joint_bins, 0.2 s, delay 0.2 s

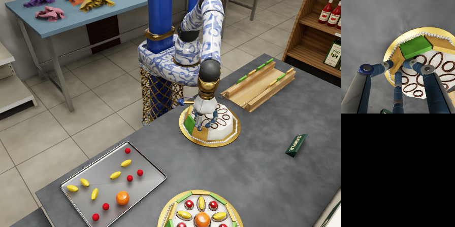R joints 24 40 -22 80 15 61 -156, 486 -343 924, 1 -3 -100, -30 95 -3, 25, tips 0 -21 147, 18 11 147, -17 10 146. Torso joints 494. Base. Camera 931 -932 1675, -53 49 -69, 68 74 1

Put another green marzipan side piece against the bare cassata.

108 109 119 148 123 126 167 53 128 128 128 128 128 128 128 128 128 128 128 128 128
